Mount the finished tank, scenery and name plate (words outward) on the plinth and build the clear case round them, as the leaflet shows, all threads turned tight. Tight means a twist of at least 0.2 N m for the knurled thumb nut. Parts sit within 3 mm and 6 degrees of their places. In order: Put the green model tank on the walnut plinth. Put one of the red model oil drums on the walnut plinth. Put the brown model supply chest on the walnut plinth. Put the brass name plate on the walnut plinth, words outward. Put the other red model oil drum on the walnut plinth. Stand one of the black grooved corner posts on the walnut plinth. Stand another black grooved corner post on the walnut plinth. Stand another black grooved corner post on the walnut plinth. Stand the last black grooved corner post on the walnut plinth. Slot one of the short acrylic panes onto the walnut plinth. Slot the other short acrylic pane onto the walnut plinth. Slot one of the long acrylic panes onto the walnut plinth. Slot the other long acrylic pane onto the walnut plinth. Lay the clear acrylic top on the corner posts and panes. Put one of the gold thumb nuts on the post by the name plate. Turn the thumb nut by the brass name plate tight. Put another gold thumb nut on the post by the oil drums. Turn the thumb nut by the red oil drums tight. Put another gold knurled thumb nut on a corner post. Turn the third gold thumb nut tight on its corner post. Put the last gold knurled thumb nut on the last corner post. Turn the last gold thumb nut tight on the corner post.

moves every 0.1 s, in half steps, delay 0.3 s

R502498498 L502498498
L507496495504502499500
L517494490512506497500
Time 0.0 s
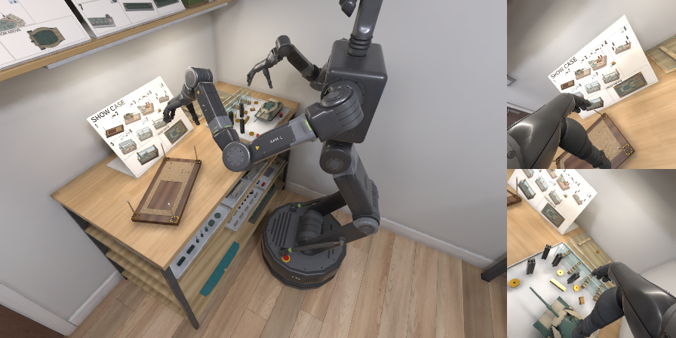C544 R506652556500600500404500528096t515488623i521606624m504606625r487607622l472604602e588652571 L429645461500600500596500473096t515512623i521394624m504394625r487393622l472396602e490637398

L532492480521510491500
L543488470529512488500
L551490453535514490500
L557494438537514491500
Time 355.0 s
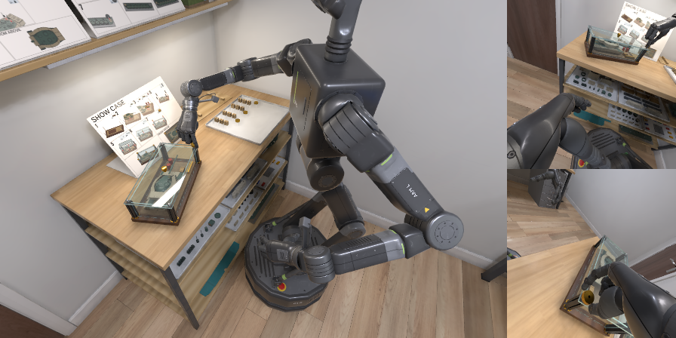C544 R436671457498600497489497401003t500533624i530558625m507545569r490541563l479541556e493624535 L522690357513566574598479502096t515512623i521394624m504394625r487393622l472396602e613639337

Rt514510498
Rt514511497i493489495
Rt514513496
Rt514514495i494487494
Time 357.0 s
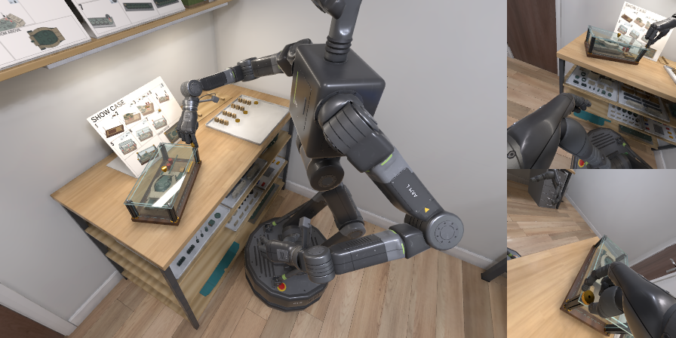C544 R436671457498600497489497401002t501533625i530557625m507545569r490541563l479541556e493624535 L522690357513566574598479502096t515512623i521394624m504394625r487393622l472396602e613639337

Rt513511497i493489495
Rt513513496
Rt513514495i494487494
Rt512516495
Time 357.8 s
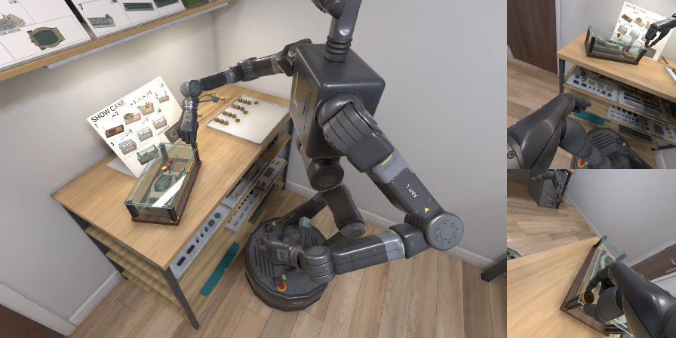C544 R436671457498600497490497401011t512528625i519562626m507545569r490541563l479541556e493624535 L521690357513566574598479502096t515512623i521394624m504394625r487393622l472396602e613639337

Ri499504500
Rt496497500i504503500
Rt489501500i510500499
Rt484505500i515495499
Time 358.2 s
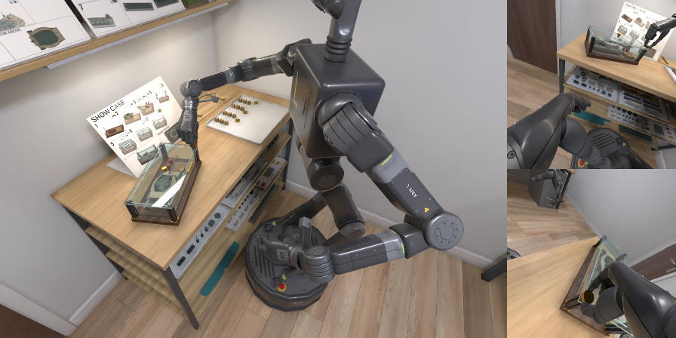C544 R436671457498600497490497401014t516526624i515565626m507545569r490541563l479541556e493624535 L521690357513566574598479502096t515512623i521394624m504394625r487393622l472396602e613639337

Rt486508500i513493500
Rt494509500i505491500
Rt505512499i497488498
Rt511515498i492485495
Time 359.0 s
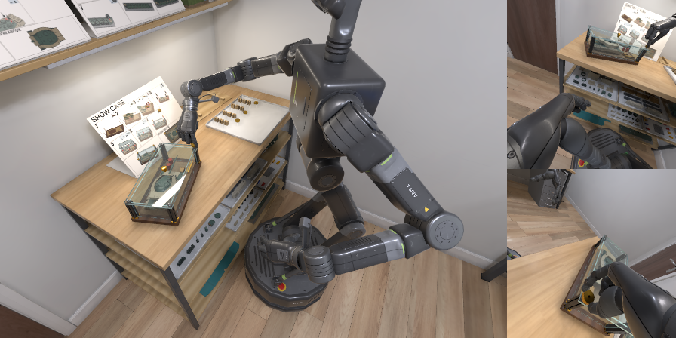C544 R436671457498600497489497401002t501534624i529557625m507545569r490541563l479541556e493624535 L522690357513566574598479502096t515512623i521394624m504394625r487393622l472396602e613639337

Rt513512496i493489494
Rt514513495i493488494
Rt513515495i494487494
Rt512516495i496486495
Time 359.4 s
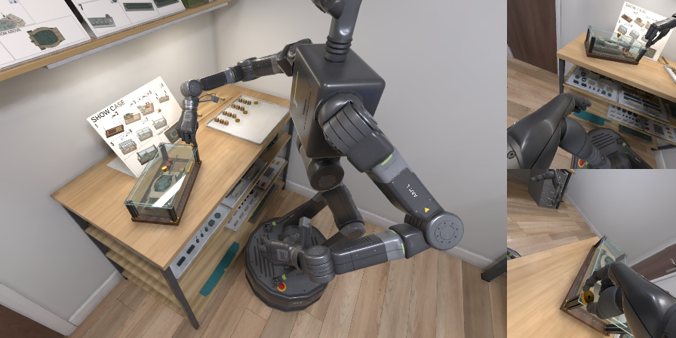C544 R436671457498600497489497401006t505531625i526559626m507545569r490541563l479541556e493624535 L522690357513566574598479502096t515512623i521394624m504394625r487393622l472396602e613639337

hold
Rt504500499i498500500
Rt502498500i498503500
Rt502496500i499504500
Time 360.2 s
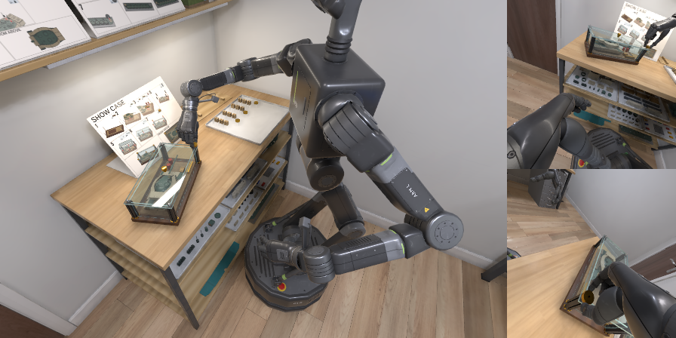C544 R436671457498600497490497401015t517525625i515566626m507545569r490541563l479541556e493624535 L521690357513566574598479502096t515512623i521394624m504394625r487393622l472396602e613639337

Rt491509499i509492499
Rt501511499i500490498
Rt509514498i493486496
Rt512514498i492485495
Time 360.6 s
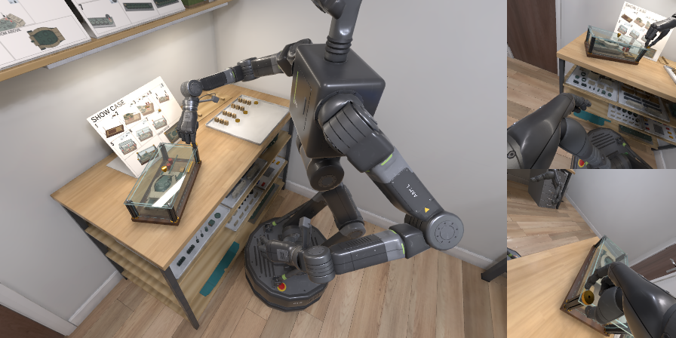C544 R436671457498600497489497401013t503526625i528564626m507545569r490541563l479541556e493624535 L522690357513566574598479502096t515512623i521394624m504394625r487393622l472396602e613639337

Rt513509499i494489496
Rt513509499i494490496
Rt514510498i493490495
Rt514511497i493489495
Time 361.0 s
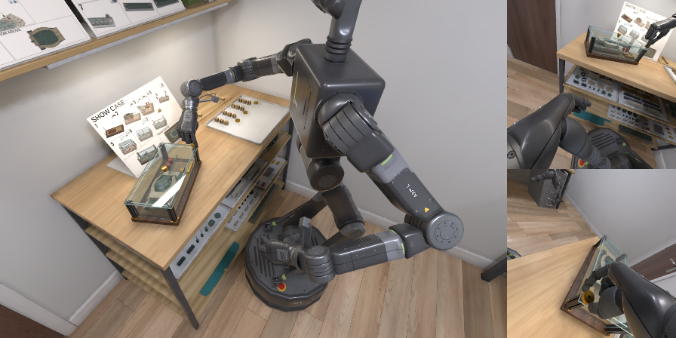C544 R436671457498600497489497401002t502534624i529557625m507545569r490541563l479541556e493624535 L522690357513566574598479502096t515512623i521394624m504394625r487393622l472396602e613639337

Rt514513496i493489495
Ri493488495
Rt512515495
Rt511516495i497485495
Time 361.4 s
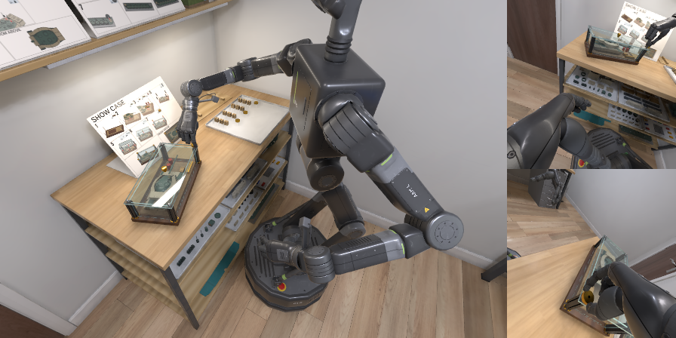C544 R436671457498600497489497401007t506530625i526559625m507545569r490541563l479541556e493624535 L522690357513566574598479502096t515512623i521394624m504394625r487393622l472396602e613639337

hold
Rt503499500i498502500
Rt501496500i498504500
Ri499504499
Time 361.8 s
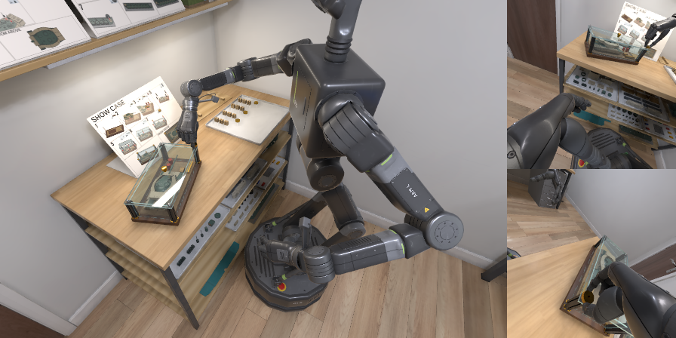C544 R436671457498600497490497401011t514528625i517563626m507545569r490541563l479541556e493624535 L521690357513566574598479502096t515512623i521394624m504394625r487393622l472396602e613639337

Rt495498499i505502499
R498500500t488501500i511499500
Rt484506499i515495500
Rt487508500i511493500
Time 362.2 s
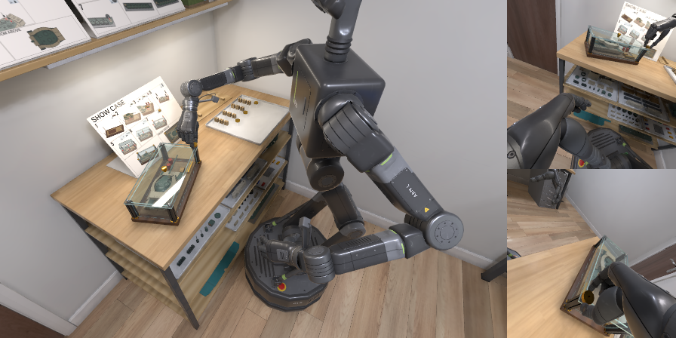C544 R436671457498600497490497401016t516525625i515566626m507545569r490541563l479541556e493624535 L522690357513566574598479502096t515512623i521394624m504394625r487393622l472396602e613639337

Rt496510500i503491499
Rt506513499i495488497
Rt512515498i492485496
Rt514509499i494489497
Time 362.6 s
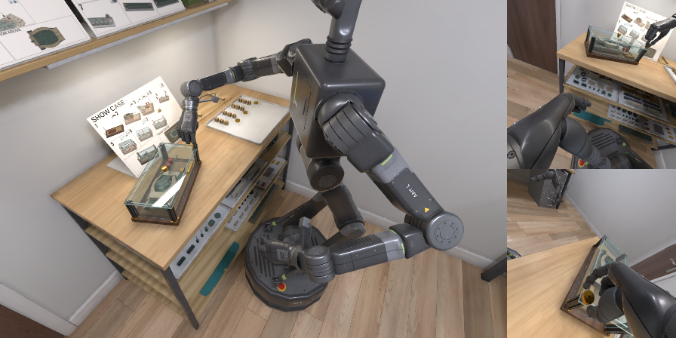C544 R436671457498600497489497401010t501529624i530563625m507545569r490541563l479541556e493624535 L522690357513566574598479502096t515512623i521394624m504394625r487393622l472396602e613639337

hold
Rt513510498i494489495
Rt513511497i493489495
Rt514512496i493488494
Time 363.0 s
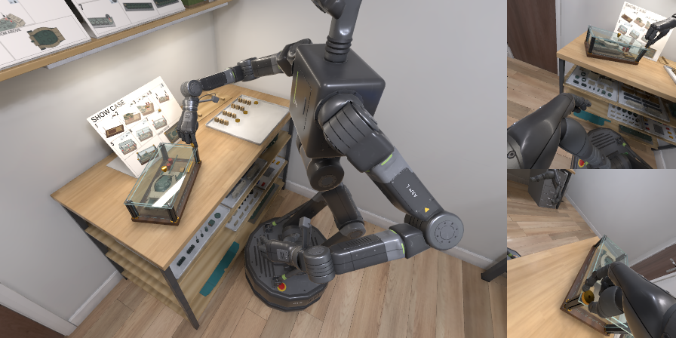C544 R436671457498600497489497401002t502534624i528558626m507545569r490541563l479541556e493624535 L522690357513566574598479502096t515512623i521394624m504394625r487393622l472396602e613639337

Ri494488494
Rt513515495i495487494
Rt512516495i496486495
hold
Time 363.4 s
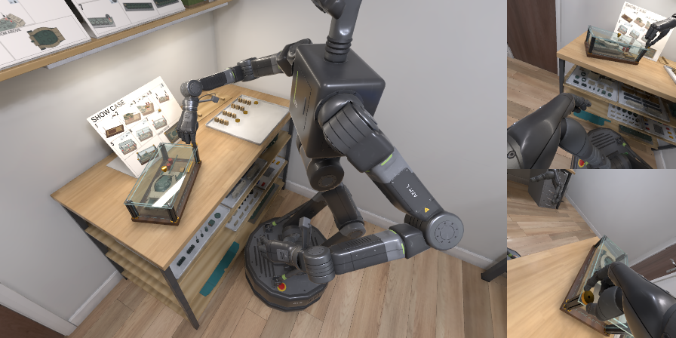C544 R436671457498600497490497401009t507529625i523561626m507545569r490541563l479541556e493624534 L522690357513566574598479502096t515512623i521394624m504394625r487393622l472396602e613639337

Rt504500499i497501500
Rt502497500i499503500
Rt501496500i499504500
Rt497497500i502503500
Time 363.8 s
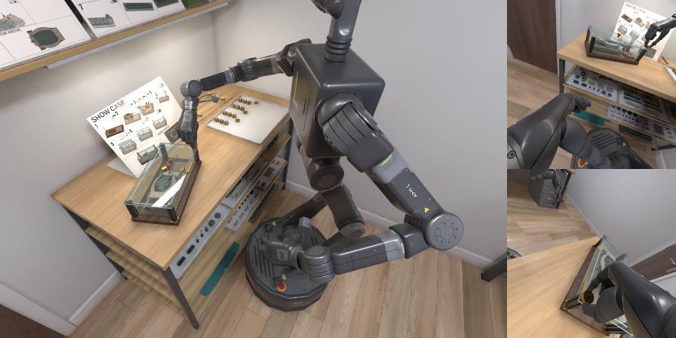C544 R435672457498600497489497401011t515528625i516563625m507545569r490541563l479541556e493624534 L521690357513566574598479502096t515512623i521394624m504394625r487393622l472396602e613639337

Rt490500500i508500500
Rt485504500i514496500
Rt485508500i514493500
Rt493509499i508492499
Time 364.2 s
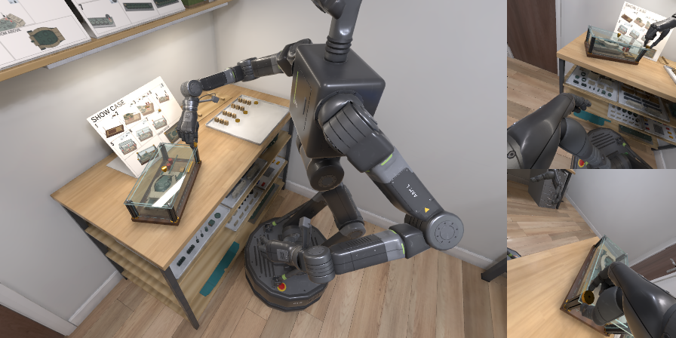C544 R436671457498600497490497401017t516524625i515567626m507545569r490541563l479541556e493624535 L522690357513566574598479502096t515512623i521394624m504394625r487393622l472396602e613639337

Rt503512499i499489498
Rt510514498i492486496
Rt512514498i492486495
Rt513509499i494489496
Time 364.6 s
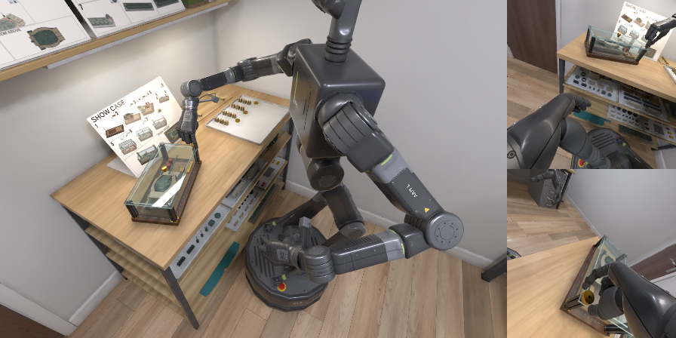C544 R436671457498600497489497401005t500532624i531560625m507545569r490541563l479541556e493624535 L522690357513566574598479502096t515512623i521394624m504394625r487393622l472396602e613639337

Ri494489496
Rt514510498i493489495
Rt514511497i493489495
Rt514513496i493488495
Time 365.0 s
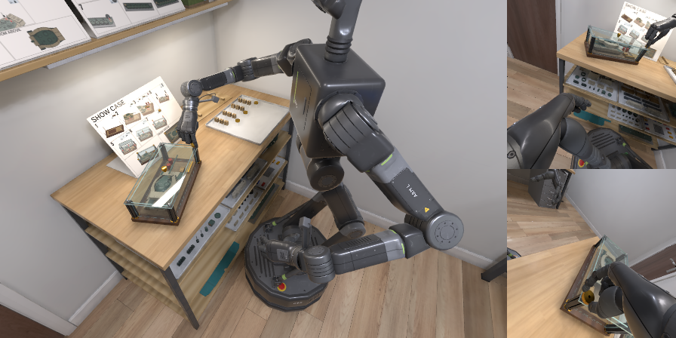C544 R436671457498600497489497401002t502534624i528557625m507545569r490541563l479541556e493624535 L522690357513566574598479502096t515512623i521394624m504394625r487393622l472396602e613639337

Rt513515495i494487494
Rt512516495
Ri498485495
Rt508517495
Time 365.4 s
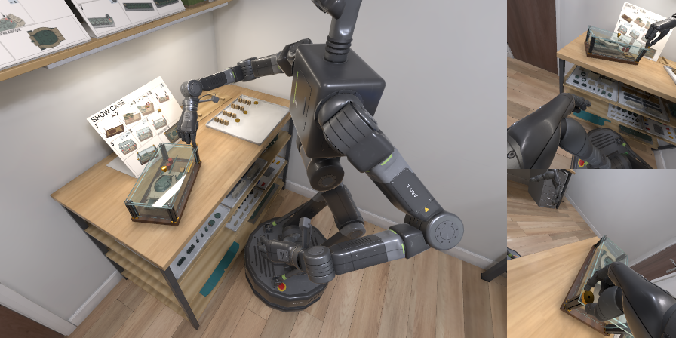C544 R436671457498600497490497401009t508529625i523561626m507545569r490541563l479541556e493624535 L522690357513566574598479502096t515512623i521394624m504394625r487393622l472396602e613639337

Rt503498499i498502500
Rt502495499i498505499
Rt499496499i499504499
Rt493498500i506502500
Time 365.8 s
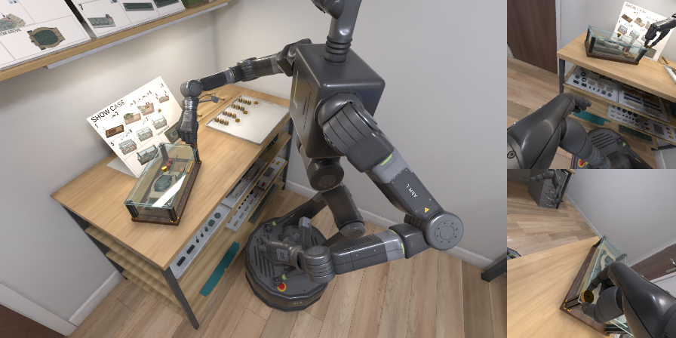C544 R436671457498600497489497401011t515528625i516563626m507545569r490541563l479541556e493624534 L521690357513566574598479502096t515512623i521394624m504394625r487393622l472396602e613639337

Rt486503500i512498500
R498500500t484507500i515494500
Rt489508500i510492500
Rt499510500i502490499
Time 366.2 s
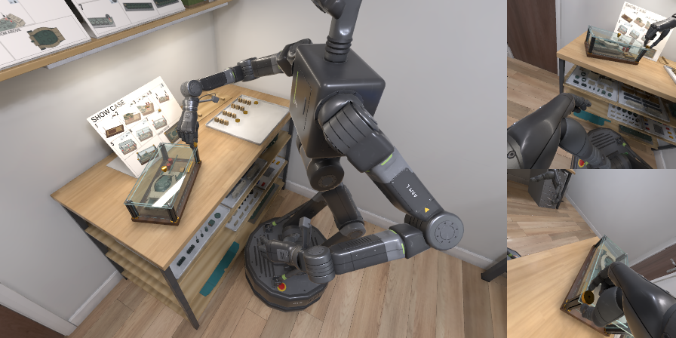C544 R436671457498600497490497401017t515524624i516567625m507545569r490541563l479541556e493624535 L522690357513566574598479502096t515512623i521394624m504394625r487393622l472396602e613639337

Rt508513499i495487497
Rt512515498i492485495
Rt513510499i493489496
Rt513509499
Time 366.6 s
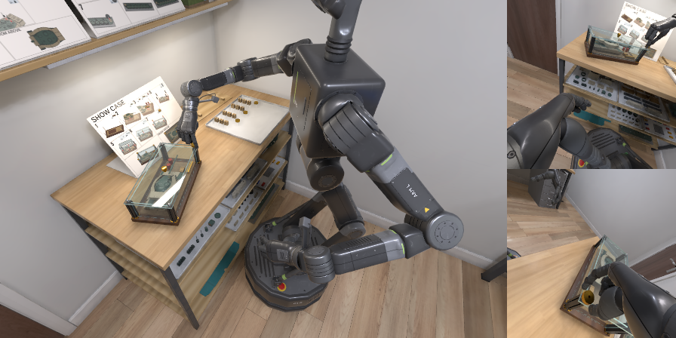C544 R436672457498600497489497401005t500532624i531559625m507545569r490541563l479541556e493624535 L522690357513566574598479502096t515512623i521394624m504394625r487393622l472396602e613639337

Rt513510498i493489495
Rt513511497i493489495
Rt514513496
Rt513514495i494487494
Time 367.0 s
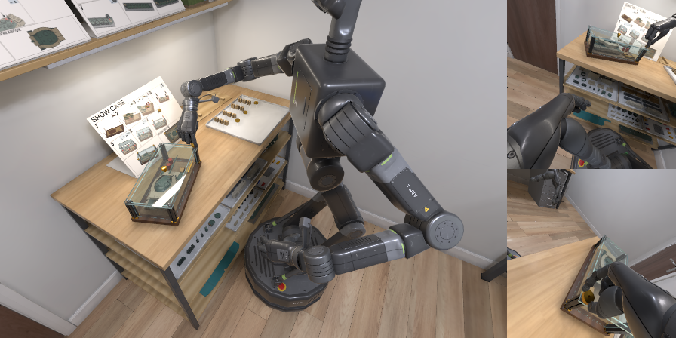C544 R436671457498600497489497401004t503532625i528558625m507545569r490541563l479541556e493624535 L522690357513566574598479502096t515512623i521394624m504394625r487393622l472396602e613639337

Rt512516495
Rt511516495i496485495
Rt509517495
Rt504500500i498501500
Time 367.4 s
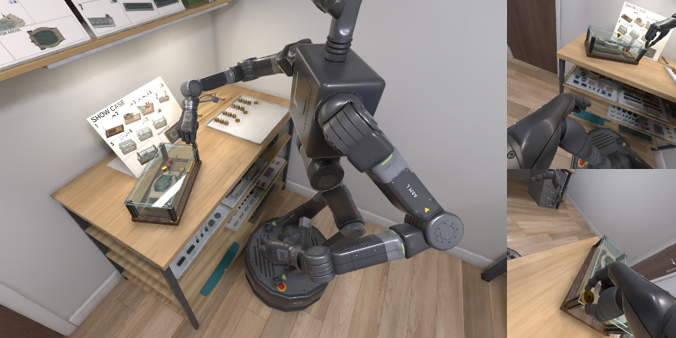C544 R436672457498600497490497401009t509529625i522562626m507545569r490541563l479541556e493624534 L522690357513566574598479502096t515512623i521394624m504394625r487393622l472396602e613639337

Rt501496500i499504500
Ri499504499
Rt496497499i504503499
Rt489501500i510500500
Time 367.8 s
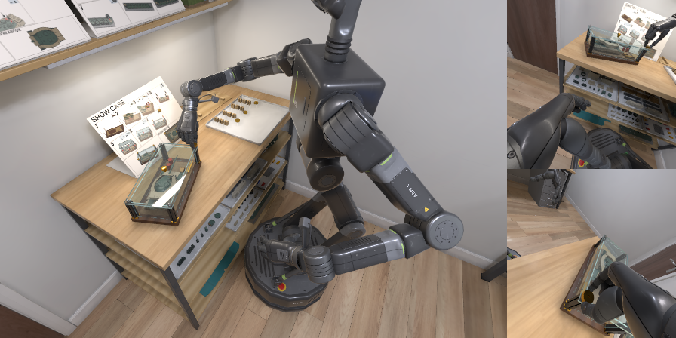C544 R436672457498600497490497401012t516528625i515564626m507545569r490541563l479541556e493624534 L521690357513566574598479502096t515512623i521394624m504394625r487393622l472396602e613639337

Rt484505499i514495500
Rt486508500i513493500
Rt495509499i506491499
Rt505512500i498488498
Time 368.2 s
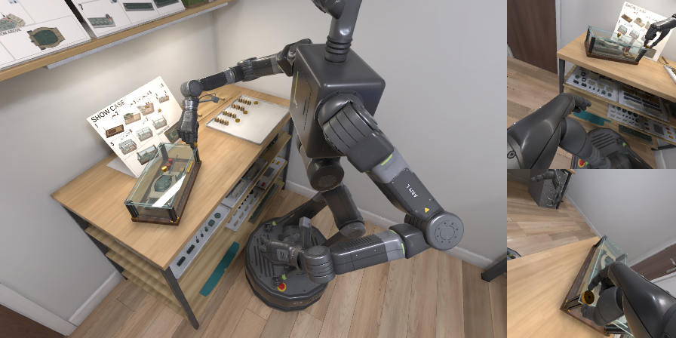C544 R436672457498600497489497401016t509524625i522567625m507545569r490541563l479541556e493624535 L522690357513566574598479502096t515512623i521394624m504394625r487393622l472396602e613639337

Rt511515498i492485496
Rt513510499
Rt513509499
Rt513509498i493490495
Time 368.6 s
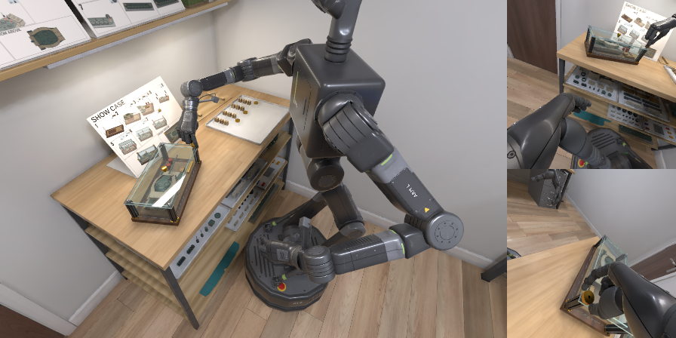C544 R436672457498600497489497401003t501533624i530557625m507545569r490541563l479541556e493624535 L522690357513566574598479502096t515512623i521394624m504394625r487393622l472396602e613639337

Rt513511497
Rt513512496i493489494
Rt513514496i494488495
Rt513515496i494487495
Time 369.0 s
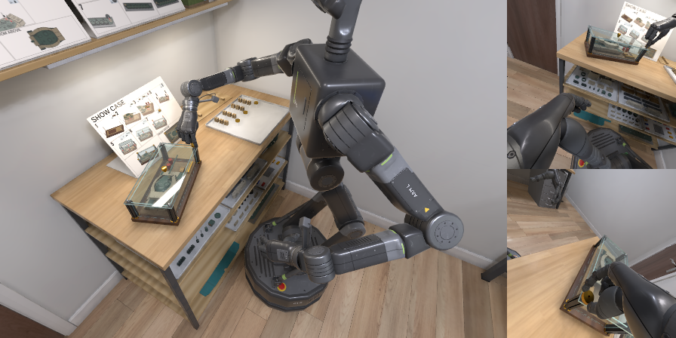C544 R436671457498600497489497401004t504532625i528558626m507545569r490541563l479541556e493624535 L522690357513566574598479502096t515512623i521394624m504394625r487393622l472396602e613639337

Rt512516495i495486495
hold
Rt504500499i497501500
Rt502498499i499503500
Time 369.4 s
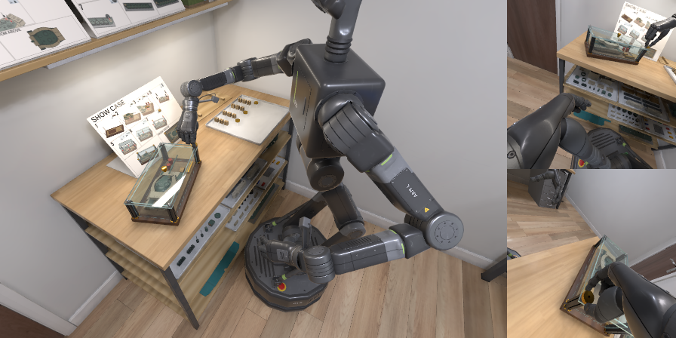C544 R436672457498600497490497401010t512528625i519562626m507545569r490541563l479541556e493624534 L521690357513566574598479502096t515512623i521394624m504394625r487393622l472396602e613639337

Rt501496500i499505500
Rt498497500i501503500
Rt492499500i508501500
Rt485504500i513496500
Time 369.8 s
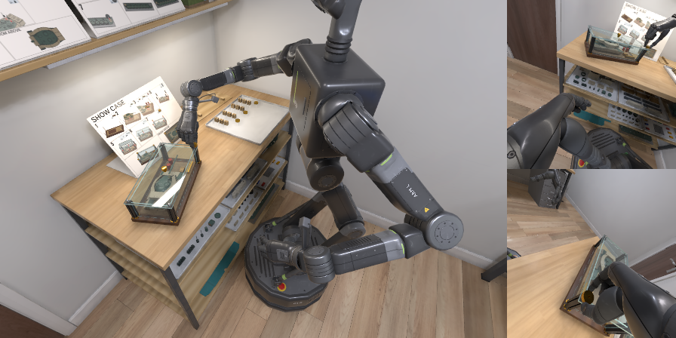C544 R436672457498600497490497401014t516526624i515565626m507545569r490541563l479541556e493624534 L521690357513566574598479502096t515512623i521394624m504394625r487393622l472396602e613639337

Rt484507500i514493500
Rt491509500i509492499
Rt501511499i500490498
Rt510514498i494487496
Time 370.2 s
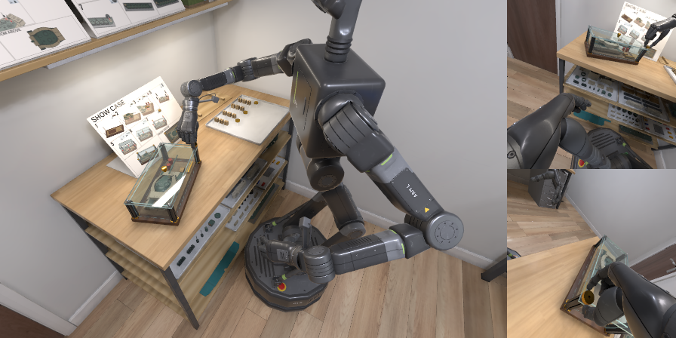C544 R436672457498600497489497401016t509524625i523566626m507545569r490541563l479541556e493624535 L522690357513566574598479502096t515512623i521394624m504394625r487393622l472396602e613639337

Rt512514497i492486495
Rt513509499i494489496
Ri494489496
Rt513509498i493489495
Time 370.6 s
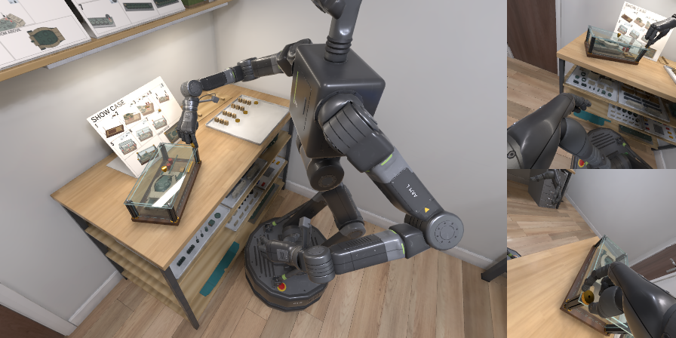C544 R436672457498600497489497401002t501534624i529557625m507545569r490541563l479541556e493624535 L522690357513566574598479502096t515512623i521394624m504394625r487393622l472396602e613639337

Rt514511497i493489495
Rt514512496i493488495
Rt513514496i494487495
Rt512515495i495486495
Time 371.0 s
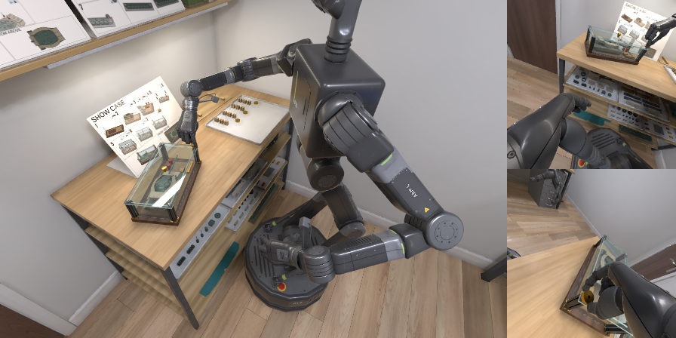C544 R436671457498600497489497401005t504532625i527558625m507545569r490541563l479541556e493624535 L521690357513566574598479502096t515512623i521394624m504394625r487393622l472396602e613639337

Rt511517495
Ri499485495
Rt504499499i498502499
Rt502496499i498505499
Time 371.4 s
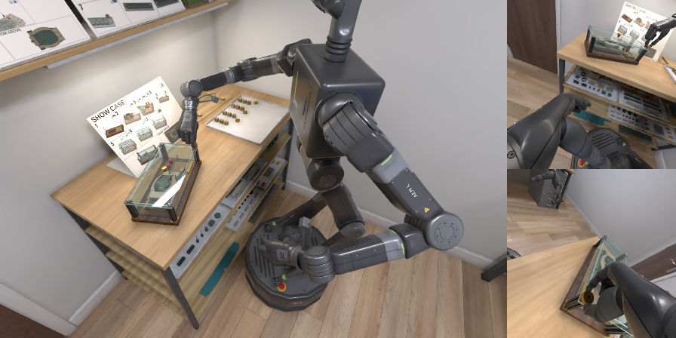C544 R436672457498600497490497401011t511528625i519562626m507545569r490541563l479541556e493624534 L521690357513566574598479502096t515512623i521394624m504394625r487393622l472396602e613639337

Rt500496499
Rt494498500i504502500
Rt487502500i511499500
Rt484506500i515494500
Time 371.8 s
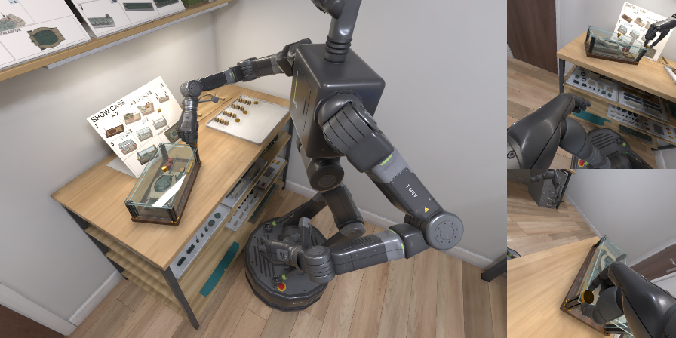C544 R436672457498600497490497401014t517526624i515565625m507545569r490541563l479541556e493624534 L521690357513566574598479502096t515512623i521394624m504394625r487393622l472396602e613639337

R498500500t488508500i512492500
Rt497510500i504491499
Rt507513499i496488497
Rt512515498i492485495
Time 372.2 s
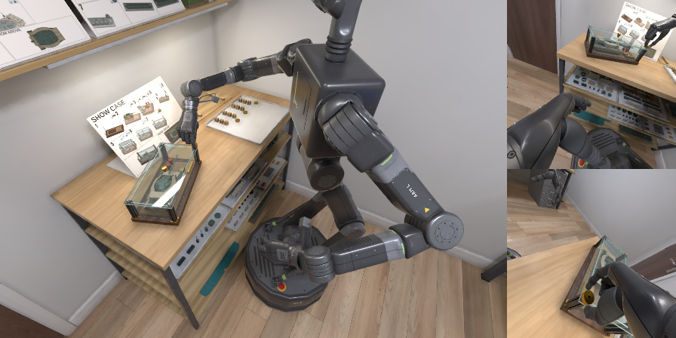C544 R436672457498600497489497401014t505526624i526565625m507545569r490541563l479541556e493624535 L522690357513566574598479502096t515512623i521394624m504394625r487393622l472396602e613639337

Rt513509499i493489496
Rt513508499
Ri493490496
Rt513510497
